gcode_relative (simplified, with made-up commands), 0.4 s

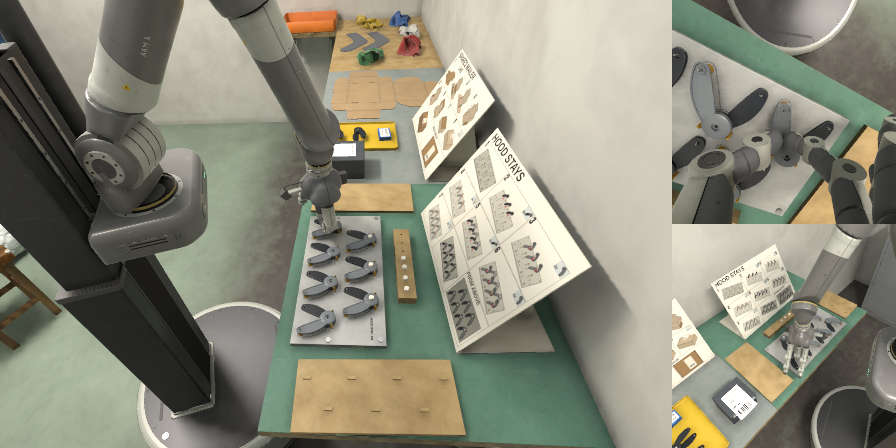R 430 -2 850, 0 3 -100, -8 100 3, 0, tips 0 -14 176, 30 111 168, 0 10 178, -30 111 167. Base. Camera 307 -674 1485, 16 71 -68, 96 -27 -6

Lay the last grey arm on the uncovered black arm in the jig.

G91 G1 X0.0 Y0.0 Z0.0 A0.0 B0.0 C0.0 S7.9
M100 (thumb) 0.0 -5.8 1.0
M100 (index) 0.0 7.0 -6.1
M100 (middle) 0.0 8.6 0.9
M100 (ring) 0.0 11.9 -9.1
